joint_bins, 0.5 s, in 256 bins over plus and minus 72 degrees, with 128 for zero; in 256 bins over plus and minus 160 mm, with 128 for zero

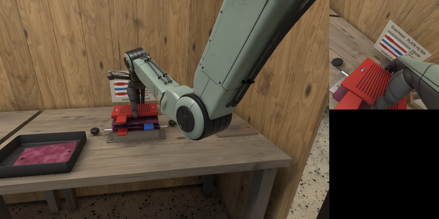R joints 37 17 94 -15 -76 24, 550 -395 960, 1 -1 -100, 48 -88 1, 115, tips 20 -10 148, 27 125 149, 5 124 150, -17 124 145. Torso joints 763. Base. Camera 158 280 1261, 32 -87 -37, -94 -35 0

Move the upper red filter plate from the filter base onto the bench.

129 130 150 129 105 121 223 128 128 128 128 128 128 128 128 128 128 128 128 128 128 128 128
